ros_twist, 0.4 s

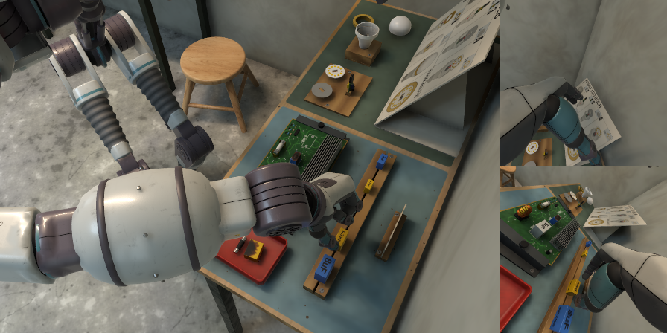R 771 111 76, 36 11 -93, -33 94 -2, 22, tips 22 28 154, 22 88 155, 9 54 93. L 560 393 370, 71 28 -65, 37 -93 0, 119, tips 21 13 152, 30 -130 154, 6 -130 154. Base. Camera 973 -188 784, -49 29 -82, 59 80 -6

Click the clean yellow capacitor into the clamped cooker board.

right_twist: {linear: {x: 0.001, y: 0.010, z: -0.033}, angular: {x: 0.00, y: 0.00, z: 0.04}}
right_gripper: {position: 0.023}
right_thumb: {thumb_x: 0.000, thumb_y: 0.000, thumb_z: 0.000}
right_index: {index_x: 0.000, index_y: 0.000, index_z: 0.000}
right_middle: {middle_x: 0.000, middle_y: 0.000, middle_z: 0.000}
left_twist: {linear: {x: 0.000, y: 0.000, z: 0.000}, angular: {x: 0.00, y: 0.00, z: 0.00}}
left_gripper: {position: 0.119}
left_thumb: {thumb_x: 0.000, thumb_y: 0.000, thumb_z: 0.000}
left_index: {index_x: 0.000, index_y: 0.000, index_z: 0.000}
left_middle: {middle_x: 0.000, middle_y: 0.000, middle_z: 0.000}
cmd_vel: {linear: {x: 0.000, y: 0.000}, angular: {z: 0.000}}
